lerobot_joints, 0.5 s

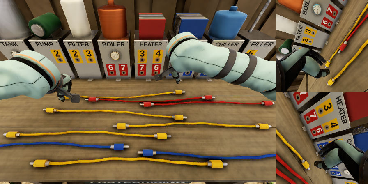R joints 98 54 -61 104 90 -121 97, 625 -155 91, 7 -34 -94, 100 6 5, 22, tips 13 22 105, 18 56 105, 4 57 105. L joints 94 79 -61 129 98 -121 107, 533 258 90, 3 35 -94, -100 -5 -5, 22, tips 13 -22 104, 18 -56 105, 4 -57 105. Torso joints 113. Base. Head 0 27. Camera 251 0 392, 70 0 -71, 0 -100 0
{"right_j1.pos": 98.1, "right_j2.pos": 54.0, "right_j3.pos": -61.2, "right_j4.pos": 104.0, "right_j5.pos": 90.0, "right_j6.pos": -120.6, "right_j7.pos": 96.8, "right_grip.pos": 28, "right_thumb_x.pos": 12.6, "right_thumb_y.pos": 21.9, "right_thumb_z.pos": 104.6, "right_index_x.pos": 17.7, "right_index_y.pos": 56.5, "right_index_z.pos": 105.3, "right_middle_x.pos": 3.5, "right_middle_y.pos": 56.9, "right_middle_z.pos": 105.0, "left_j1.pos": 93.7, "left_j2.pos": 78.6, "left_j3.pos": -60.7, "left_j4.pos": 128.8, "left_j5.pos": 98.3, "left_j6.pos": -120.8, "left_j7.pos": 107.1, "left_grip.pos": 28, "left_thumb_x.pos": 12.7, "left_thumb_y.pos": -21.8, "left_thumb_z.pos": 104.3, "left_index_x.pos": 17.7, "left_index_y.pos": -56.4, "left_index_z.pos": 105.3, "left_middle_x.pos": 3.6, "left_middle_y.pos": -56.7, "left_middle_z.pos": 105.0, "t1.pos": 112.7, "forward.pos": 0.0, "left.pos": 0.0, "turn_left.pos": 0.0, "pan.pos": 0.0, "tilt.pos": 27.1}

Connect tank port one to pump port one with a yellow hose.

{"right_j1.pos": 97.1, "right_j2.pos": 53.8, "right_j3.pos": -61.7, "right_j4.pos": 104.9, "right_j5.pos": 88.9, "right_j6.pos": -120.2, "right_j7.pos": 97.7, "right_grip.pos": 28, "right_thumb_x.pos": 12.9, "right_thumb_y.pos": 22.2, "right_thumb_z.pos": 104.3, "right_index_x.pos": 17.7, "right_index_y.pos": 56.8, "right_index_z.pos": 105.2, "right_middle_x.pos": 3.5, "right_middle_y.pos": 57.3, "right_middle_z.pos": 105.1, "left_j1.pos": 89.3, "left_j2.pos": 76.3, "left_j3.pos": -58.4, "left_j4.pos": 118.5, "left_j5.pos": 89.9, "left_j6.pos": -113.2, "left_j7.pos": 94.9, "left_grip.pos": 28, "left_thumb_x.pos": 12.9, "left_thumb_y.pos": -22.3, "left_thumb_z.pos": 104.4, "left_index_x.pos": 17.7, "left_index_y.pos": -56.8, "left_index_z.pos": 105.2, "left_middle_x.pos": 3.6, "left_middle_y.pos": -57.2, "left_middle_z.pos": 105.1, "t1.pos": 112.7, "forward.pos": 0.0, "left.pos": 0.0, "turn_left.pos": 0.0, "pan.pos": 0.1, "tilt.pos": 27.2}
